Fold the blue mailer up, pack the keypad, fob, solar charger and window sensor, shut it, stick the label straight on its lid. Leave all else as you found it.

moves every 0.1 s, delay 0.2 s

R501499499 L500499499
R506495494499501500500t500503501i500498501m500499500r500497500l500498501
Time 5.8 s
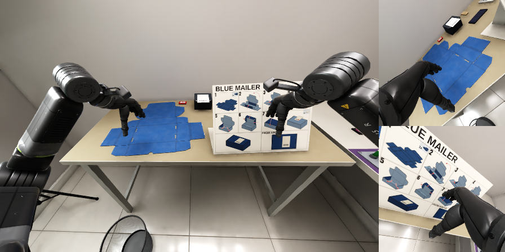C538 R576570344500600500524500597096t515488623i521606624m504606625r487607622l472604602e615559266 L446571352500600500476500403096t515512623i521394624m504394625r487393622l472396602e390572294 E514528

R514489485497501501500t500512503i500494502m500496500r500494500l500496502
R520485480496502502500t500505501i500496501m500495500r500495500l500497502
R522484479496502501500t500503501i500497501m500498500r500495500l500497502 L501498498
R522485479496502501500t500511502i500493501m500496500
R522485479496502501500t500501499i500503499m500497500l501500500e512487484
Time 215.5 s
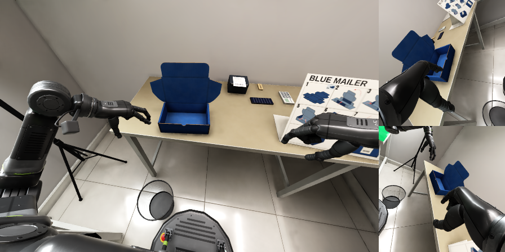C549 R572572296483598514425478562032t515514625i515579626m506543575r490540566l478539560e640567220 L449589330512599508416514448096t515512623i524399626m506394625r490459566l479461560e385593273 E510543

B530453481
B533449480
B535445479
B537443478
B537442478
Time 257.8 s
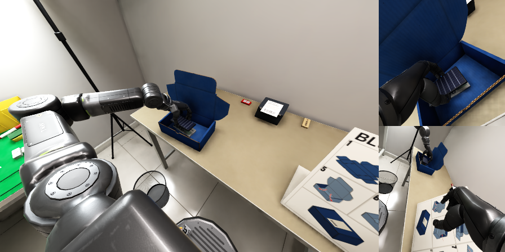C546 R593573255491598520463478590032t515514625i515579626m506543575r490540566l478539560e615567157 L487612367504600497428501431053t515488624i523419625m506420625r490457555l478458551e396553321 E538542

L500509499t501485498i500506500m500509498
Lt500495500i500502500m500503500
Lt500501500i500499500m500499500
Lt500501500i500499500
Lt500501500i500498500m500498500
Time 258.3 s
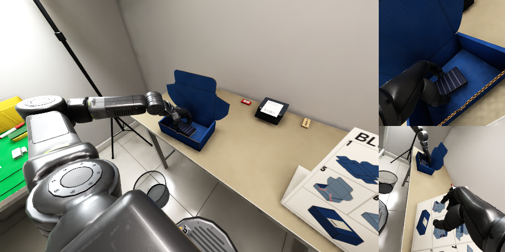C546 R593573255491598520463478590032t515514625i515579626m506543575r490540566l478539560e615567157 L487619367504600497428501431053t515488624i524419625m506420625r490457555l478458551e397554322 E538542

Lt500502500i500497500m500498500
Lt500503500i500497500m500497500
Lt500504500i500496500m500495500r500502504l500501503
Lr500501503
Lr500502507l501502506
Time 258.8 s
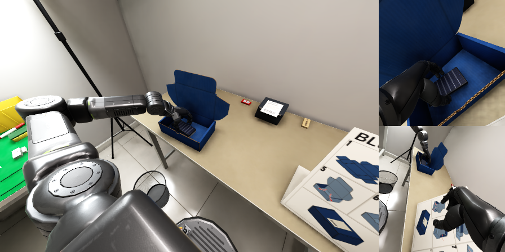C546 R593573255491598520463478590032t515514625i515579626m506543575r490540566l478539560e615567157 L487619367504600497428501431061t515492624i524415625m506416625r490457556l478458551e397554322 E538542

Lt500502500i500498500m500497500r500501504l500501503
Lt500503500i500497500m500496500l500500503
Lr500500502l500500502
hold
Lr500500502
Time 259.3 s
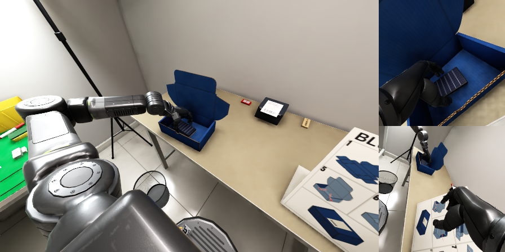C546 R593573255491598520463478590032t515514625i515579626m506543575r490540566l478539560e615567157 L487619367504600497428501431070t515496624i524411625m506410625r490459562l478460557e397554322 E538542

L500495500r500500502l501500501
L501488500
L501477500r500500502
L500469500l500501501
L501464498
L505464493501501499500t500501500i500498500m500499500
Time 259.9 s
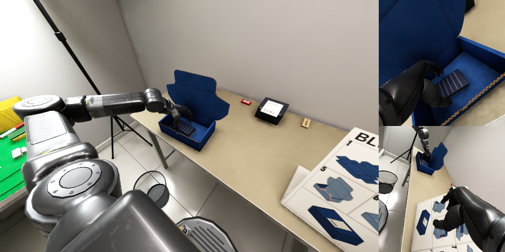C546 R593573255491598520463478590032t515514625i515579626m506543575r490540566l478539560e615567157 L487614367504600497428501430072t515497624i524410625m506409625r490459565l479460559e397553321 E538542

L512470481503503498500
L518478469504504498500t500502500i500498500m500498500
L521482464505504498500
L521482463505504498500t500503500i500498500m500497500
L521481463505504497500m500498500
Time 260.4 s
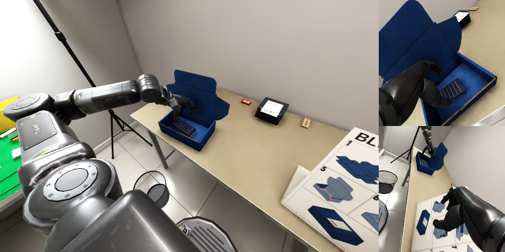C546 R593573255491598520463478590032t515514625i515579626m506543575r490540566l478539560e615567157 L491599362506600500426504433074t515498624i524408625m506409625r490459566l478461560e395551320 E538542

L520483466504504497500
L513489479
L504497493500501500500
hold
L500500501
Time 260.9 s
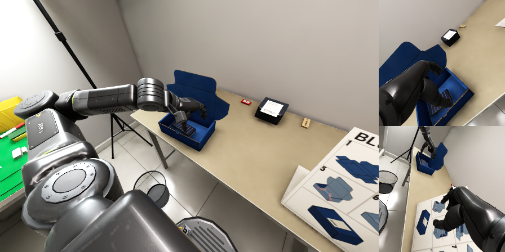C546 R593573255491597520463478590032t515514625i515579626m506543575r490540566l478539560e615567157 L502589343511599509422514439080t515501624i524406625m506406625r490459566l478461560e398552324 E538542

B500499499
B503492491
B509480476
B514466459
B518455447
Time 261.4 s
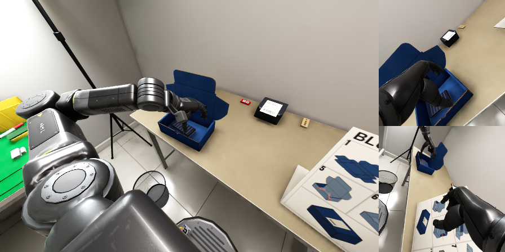C546 R593573255491598520463478590032t515514625i515579626m506543575r490540566l478539560e615567155 L502589342511599508422514439080t515501624i524406625m506406625r490459566l478461560e401552324 E538542

B520449440
B520448439
B518453445
B515462455
B510474469
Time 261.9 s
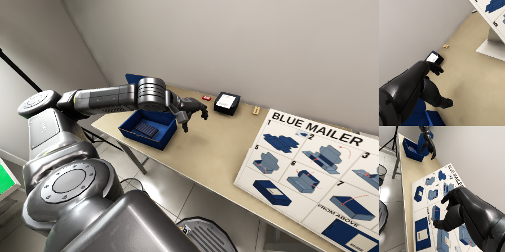C546 R593574255491597520463478590032t515514625i515579626m506543575r490540566l478539560e613568156 L502589342510599508422513439080t515501624i524406625m506406625r490459566l478461560e398552324 E538542

L495500501 B505488486
hold
hold
hold
hold
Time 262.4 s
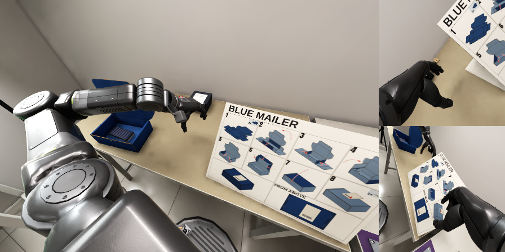C546 R592573256491597520463478590032t515514625i515579626m506543575r490540566l478539560e614567157 L501589343510599508422513439080t515501624i524406625m506406625r490459566l478461560e397552324 E538542

hold
hold
hold
hold
L508500519500495500500
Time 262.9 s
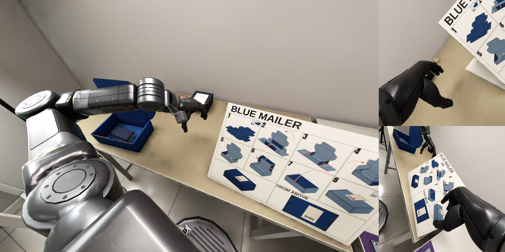C546 R593573255491597520463478590032t515514625i515579626m506543575r490540566l478539560e614567157 L502589342511599508422514439080t515501624i524406625m506406625r490459566l478461560e398552324 E538542

L516500538499490501500
L520500546499488501500
L520500546499488501500
L520500546500488501500
L520500544500488501500
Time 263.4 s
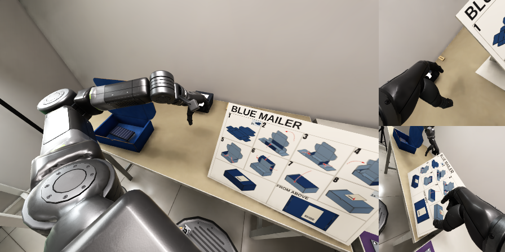C546 R593573255491598520463478590032t515514625i515579626m506543575r490540566l478539560e615567157 L507589355509599508430512430080t515501624i524406625m506406625r490459566l478461560e407555331 E538542

L523502540499489501500e535504519
L528505537499490501500
L534507534499491501500
L537510531499492501500
L537510530499491501500
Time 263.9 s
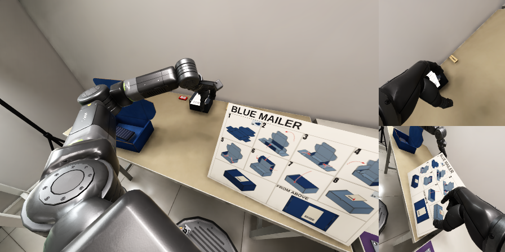C546 R593573255491598520463478590032t515514625i515579626m506543575r490540566l478539560e615567157 L518590376505600507444509418080t515501624i524406625m506406625r490459566l478461560e426559342 E538542

L536509529499491501500t500501500i500499500m500499500
L534509528499493501500e547500506
L529510525499494501500t500503500i500497500m500497500
L522510521i500497500m500497500
L516510516i500497500m500497500
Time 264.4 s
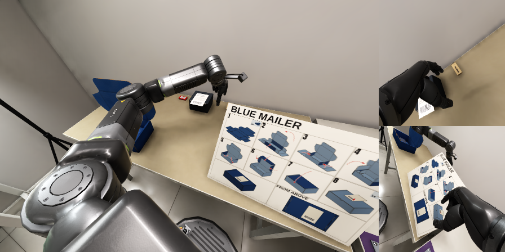C546 R593573255491598520463478590032t515514625i515579626m506543575r490540566l478539560e614567156 L539597394502600503458503409081t515502624i524405625m506405625r490459566l478461560e452562348 E538542

L512511515500500500500t501503500i500496500m500496500
L512511515m500497500
L512511515t500505500i500496500m500495500
L512511515t500503500i500498500m500498500
L512511515500499500500t500505499i500496499m500495500
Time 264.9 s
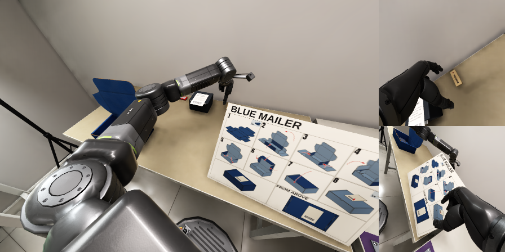C546 R593573255491598520463478590032t515514625i515579626m506543575r490540566l478539560e614567156 L548603404500600501461501408091t515506624i524399625m506400625r490459566l478461560e467563347 E538542

L511509514m500496500
L507505509
hold
hold
Lm501496499
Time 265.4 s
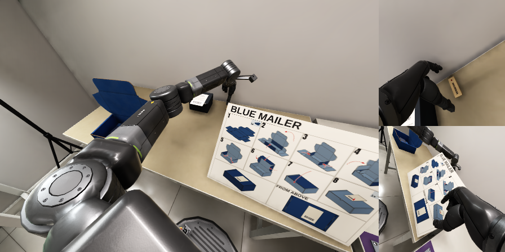C546 R593573255491598520463478590032t515514625i515579626m506543575r490540566l478539560e614567156 L554609411500600501462501408096t515512623i524395625m506396626r490459566l478461560e478564345 E538542

L499500500t500498501i500502501m501498499
L501509501500501500500
L503519501500502500500t500496501i500502501m500500499
L504524501t500496501i500503501m500501499
L504524502499502500500t500488503i499507502m500505500r500500498l500499498
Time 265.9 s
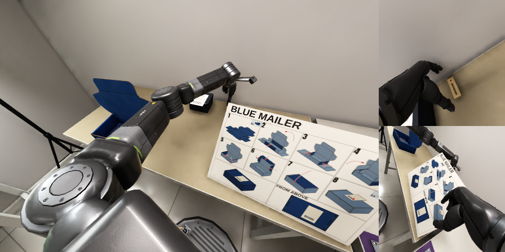C546 R593573255491597520463478590032t515514625i515579626m506543575r490540566l478539560e614567157 L555611411501600502461502408096t515511624i524396625m506398626r490459566l478461560e479565345 E538542

L502521503t500482503i499510502m500508500r500500497l501500497
L500517503t500502499i500499499m500496499r500501500l501500500
L499514502t500508498m500491499
L498512501t500509498i501496499m500492499r500500502l500500502
L498509502
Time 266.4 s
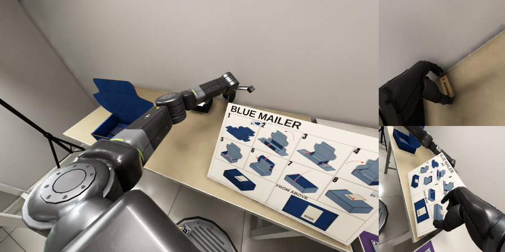C546 R593573255491597520463478590032t515514625i515579626m506543575r490540566l478539560e614567157 L557621411501600502459503409080t515500626i523403626m506407626r490460565l479461558e481570343 E538542

Lt500498500i500503500m500500499
Lt500496501i500502500m500500499
Lt500484502i499507501m500506499r500500498l500500498
Lt501471501i499514502m500512499r500500497
Lt501470499i499514501m500511499r500500497l501500497
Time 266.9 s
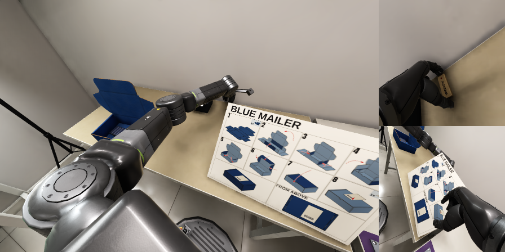C546 R593573255491597521463478590032t515514625i515579626m506543575r490540566l478539560e614567157 L557624412502600503459503409083t515503625i524403626m506407626r490460566l479461560e481572343 E538542

Lt500506498i501496498m500492500r500500501l500500502
Lt500507499i501492499m500502500l500500502
Lt500496500i500499500m500508499r500499500l500499500
Lt500483500i499508501m500507499r500500497l501500497
Lt500483500m500510498l501500497
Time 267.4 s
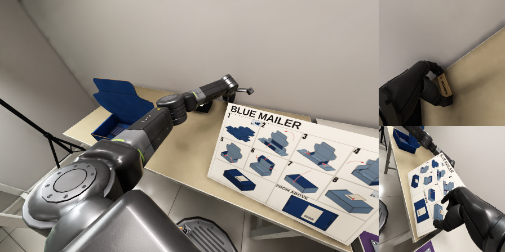C546 R593573255491597520463478590032t515514625i515579626m506543575r490540566l478539560e614567157 L557624412501600502459502409075t515499625i524405626m506412626r490460565l479461559e482571343 E538542

Lt500486500i500504500m500508499r500500497l501500498
Lt500492500i500499499m500507499r500500497l500500498
Lt500491500m500508499l500500498
Lt500485500i500502500m500510499r500500497l500500498
Lt500488500i500501500m500508499l500499498
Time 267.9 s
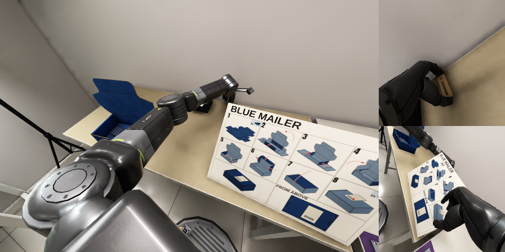C546 R593573255491597520463478590032t515514625i515579626m506543575r490540566l478539560e614567157 L557624411501600501459501409068t516497625i523412626m506415625r490460561l479461555e482571343 E538542

Lt500484500i500504500m500511499r499499498l500499498
Lt501474498i500508500m500516497
Lt501466496i499512500m500519496r500499499l500499499
Lt502457493i499515499m499523494r500499499l500499499
Lt502457492i499515499
L498497500t502456492i499517499m499525494r500499499e498496502
L499493500t502457492i499516499r500499499
L499485500t501459492m500524494
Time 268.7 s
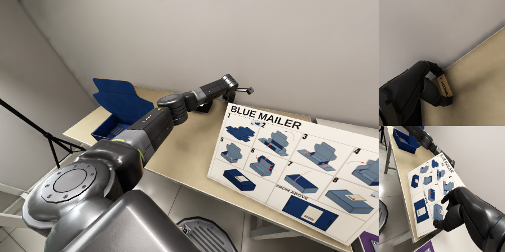C546 R593573255491597520463478590032t515514625i515579626m506543575r490540566l478539560e614567157 L557624411501600501459501409066t516496625i523414626m506415625r490458557l478459552e482571342 E538542

L499479500
L499474500t501461493i500515499r499499499
L499473499t501463495i500514499m500522495
L499482500t500467496i500512499m500520496
Lt500471497i499510499m499518496
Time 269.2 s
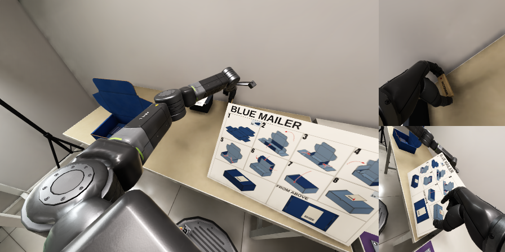C546 R593573255491597520463478590032t515514625i515579626m506543575r490540566l478539560e614567156 L557615411501600501459501409066t516496625i523414626m506415625r490457556l478459551e481567344 E538542

Lt500472497i499508499
Lt500473498i499508500m499517497
L496497498t500475498i500507500m500516497
L486487488500499500500t500476498
L475476477
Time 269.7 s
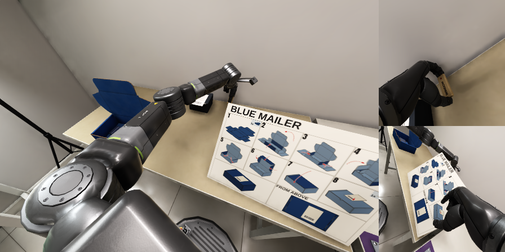C546 R593573255491597520463478590032t515514625i515579626m506543575r490540566l478539560e614567156 L557612411501600501459501409066t516496625i523414626m506415625r489457556l478459551e481565344 E538542

L468472472e453492509
L466473471e453492505
L464478470500503500500e452493502
L463483470501506499500t500477499i499506500
L462485470501508499500
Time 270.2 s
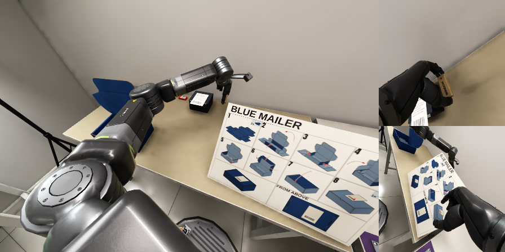C546 R593573255491597520463478590032t515514625i515579626m506543575r490540566l478539560e614567156 L543600399501600502460503409067t516496624i524414626m507415625r489457556l478459551e461563348 E538542

L461485470501508500500
L461485469500508500500
L462486468500508499500t500475499i500507500
L465488466500510499500
L468492463500512500500e457490481
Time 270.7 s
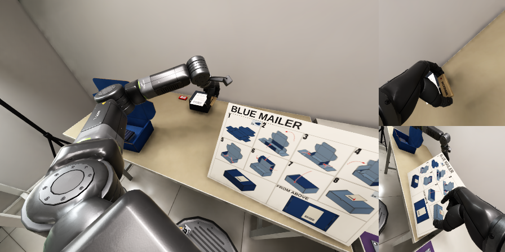C546 R593573255491597520463478590032t515514625i515579626m506543575r490540566l478539560e614567156 L524593385503600505449506414067t516496625i523414626m507415625r489457556l478459551e434560345 E538542

L473496459500514501500t500472498i499509500m499518497e460489480
L476499456499516501500t500469497i499510500m499519496
L477501456498517501500t501467496i499511499m499520495
L477501456498518500500
L478501455499517500500
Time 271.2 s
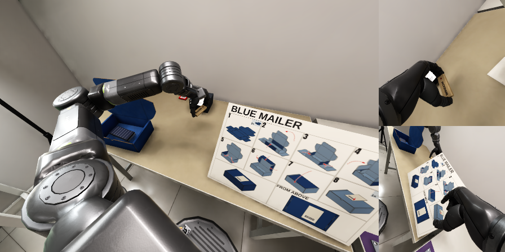C546 R593573255491597520463478590032t515514625i515579626m506543575r490540566l478539560e615567157 L507590362504600505428507431066t516496625i523414626m506415625r489457556l478459551e412556335 E538542

L479501458499516501500
L487500474499510500500t500470497i500509500m500519496
L496499491499504500500t500471497m500518496
Lt500473498i500508501m500517497
Li500508500
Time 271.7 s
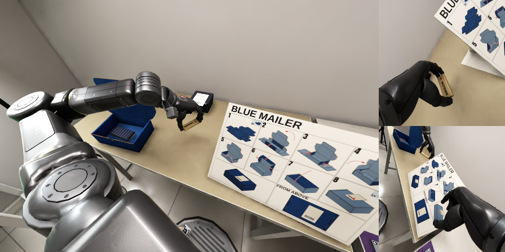C546 R593573255491597520463478590032t515514625i515579626m506543575r490540566l478539560e615567157 L497590343505600503414506450066t516496625i523414625m506415625r489457556l478459551e397551322 E538542

hold
Lt500468496i500511499m500520495
Lt500466496i499512500m500521495
L501500501t500467496
Lt500469497i499510500m499520496
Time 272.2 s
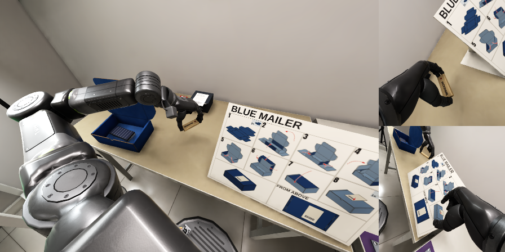C546 R593573255491598520463478590032t515514625i515579626m506543575r490540566l478539560e615567157 L498590343504600503413505450066t516496625i523414626m506415625r489457556l478459551e396551321 E538542

hold
Lt501468496
Lt501466496i500512499m500521495
Lt501464495 B500502502
Lt501465495 B498507509
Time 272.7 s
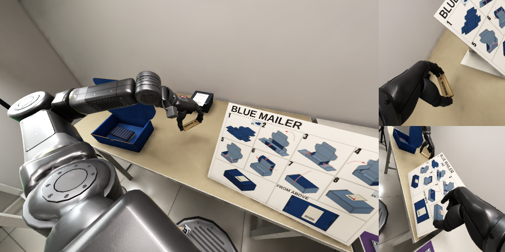C546 R593573255491598520463478590032t515514625i515579626m506543575r490540566l478539560e615567157 L498591343504600503413505450066t515496625i523414626m506415625r489457556l478459551e397551322 E538542

Lt501466496i499511499 B496514520
Lt501468497i499510500m499520496 B493522530
Lt501470497m499519496 B491529540
Lt501471497i499509500 B488536549
B486541557
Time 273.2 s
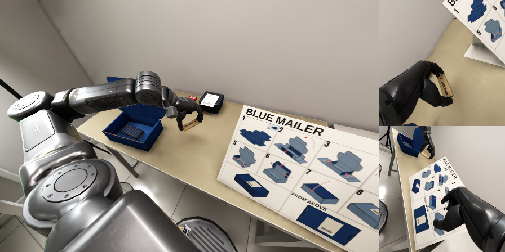C546 R593573255491597520463478590032t515514625i515579626m506543575r490540566l478539560e614567155 L497591344504600503413505450066t515496625i523414626m506415625r489457556l478459551e398551323 E538542

Lt501469497i500510500 B484546564
L499499499 B483549569
B482553574
B481554576
Lt500468496i499511499m500520495 B480556579
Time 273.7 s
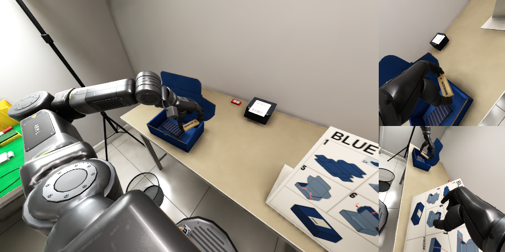C546 R593573255491597520463478590032t515514625i515579626m506543575r490540566l478539560e615567152 L498591343504600502413505450066t516496625i523414626m506415625r489457556l478459551e402551323 E538542

B480556578
B480556578
B481553575
Lt501470497i500509500m500519496 B482551571
Lt500471497m500518496 B484547565
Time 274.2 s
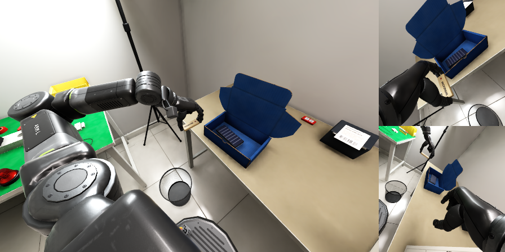C546 R593573255491598520463478590032t515514625i515579626m506543575r490540566l478539560e615567156 L498591343505600502413505450066t516496625i523414626m506415625r489457556l478459551e397551321 E538542

Lt500472498i500508500 B486543560
B488537552
B490531543
Lt501470497i499509500 B492524534
Lt501468497i499510500m499519496 B495517524
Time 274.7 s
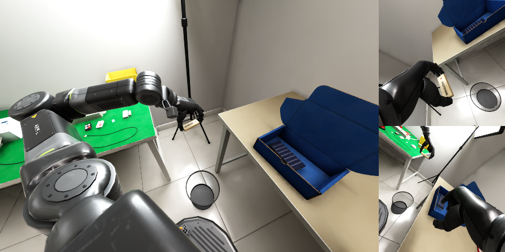C546 R594573255491598520463478590032t515514625i515579626m506543575r490540566l478539560e616567153 L498591343505600502413505450066t516496625i523414626m507415625r489457556l478459551e401551322 E538542

B497510514
Lm499520495
Lt501467496i499511499m500520495
Lt501465495i499512499m500521495
hold
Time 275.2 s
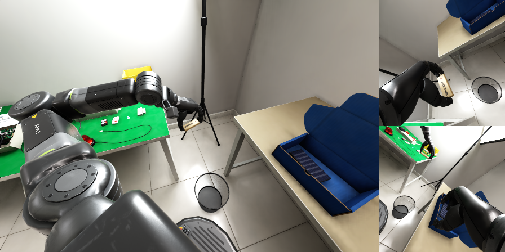C546 R594573255491598520463478590032t515514625i515579626m506543575r490540566l478539560e615567156 L498591343505600503413505450066t516496625i523414626m506415625r489457556l478459551e397551322 E538542

Lt501466496i500511500m500520495
Lt501468497i500510500m500519496
Lt501470497i500509500
Lt501471497m499518496
hold
hold
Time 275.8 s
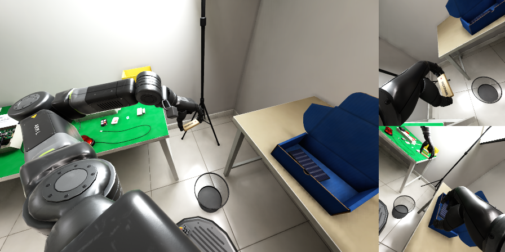C546 R593573255491598520463478590032t515514625i515579626m506543575r490540566l478539560e615567157 L498591343504600502413505450066t516496625i523414626m507415625r489457556l478459551e397551322 E538542

E496500
E479499
E451497
E418495
E388494
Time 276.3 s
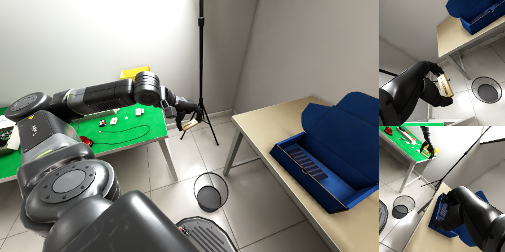C546 R593573257491598520461478589032t515514625i515579626m506543575r490540566l478539560e616567159 L495591343504600503415505448066t516496625i523414626m506415625r489457556l478459551e395551319 E537542

E365492
E353492
E351491
E360492
E380493
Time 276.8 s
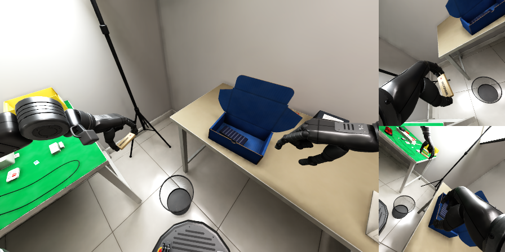C546 R563573303481598512418478553032t515514625i515579626m506543575r490540566l478539560e638567235 L435591320502600505458505410066t516496625i523414626m506415625r489457556l478459551e364552244 E503540

E408495
E443497
hold
hold
hold
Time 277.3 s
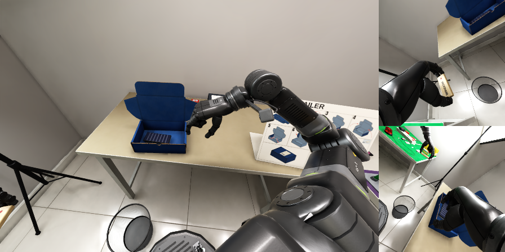C543 R511574326478598499403478496032t515514625i515579626m506543575r490540566l478539560e611568312 L396591265499600505517505402066t516496625i523414626m506415625r489457556l478459551e382552163 E468538

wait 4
Rt500498500i500503500m500500502
Rt500491501i502511501m499503517
Rt500482500i505518500m498520538
Rt501478499i507521499m499552546
Rt501483497i506515498m501554532
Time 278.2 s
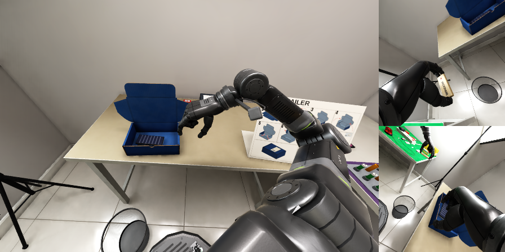C543 R508574326478598498403478492037t515511625i515584626m506543580r490540566l478539560e608568316 L395592261499600505521505402066t516496625i523414626m506415625r489457556l478459551e385552159 E465538

Ri504508498m502541512
Rt500497499m501520500
hold
hold
hold
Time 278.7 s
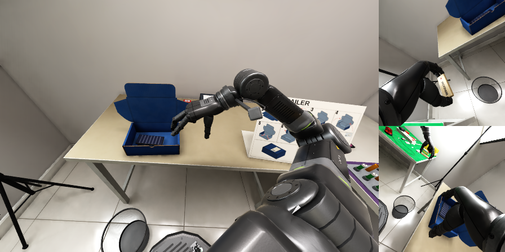C543 R508574326478598498403478492096t516489623i523604625m506601626r490540566l478539560e608568316 L395592261499600505521505402066t516496625i523414626m506415625r489457556l478459551e385552159 E465538

hold
Lt499471498i499509500m500518496
hold
hold
Lt501467496i499511499m500520495
Lt502462494i499513499m500522494
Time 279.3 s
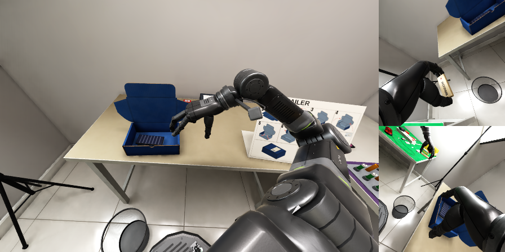C543 R508574326478598498403478492096t515488623i523601626m506607625r490540566l478539560e608568316 L395592261499600505521505402066t515496625i523414626m506415625r489457556l478459551e385552159 E465538

Lt502461494
Lt502463495
Lt502465496i499512500m499521495
Li499511500
Lt501466496
Lt501464495i499512499
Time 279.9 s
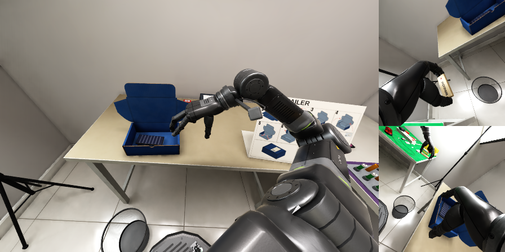C543 R508574326478598498403478492096t515488623i523601626m506607625r490540566l478539560e608568316 L395592261499600505521505402066t515496625i523414626m507415625r489457556l478459551e385552159 E465538

Lt501462494i499513499m500522494
hold
hold
Lt501464495i499512499
Lt501466496m499521495
Lt501467496i499510499m499520495
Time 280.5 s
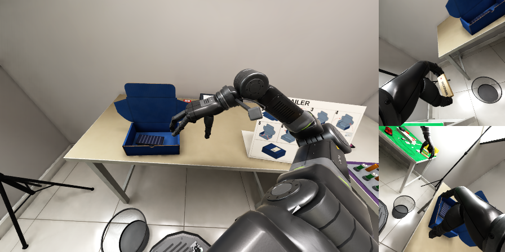C543 R508574326478598498403478492096t515488623i523601626m506607625r490540566l478539560e608568316 L395592261499600505521505402066t516496625i523414626m507415625r489457556l478459551e385552159 E465538

hold
Lt501468496
Li500510500
R502504505500503500500 L505500507
R507515517500510499500 L517500523t501470497i500509500m500519496
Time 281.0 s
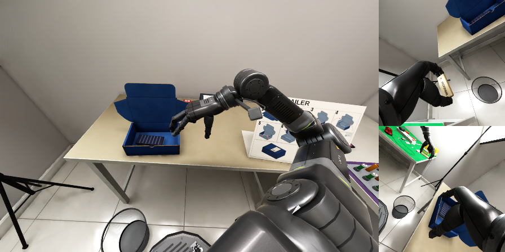C543 R508574326478598498403478492096t515488623i523601626m506607625r490540566l478539560e608568316 L395592261499600505521505402066t516496625i523414625m506415625r489457556l478459551e385552159 E465538

R511524527500516498500 L528500537t501471497m500518496
R512528532500519498500 L532500544
R512528532500519498500 L532500543t500472498i499508500m499518496
R513527530500519497500 L532500542501499500500e490511568
R514523529500519497500t500502500i501503499m500498500 L532499542e495507566
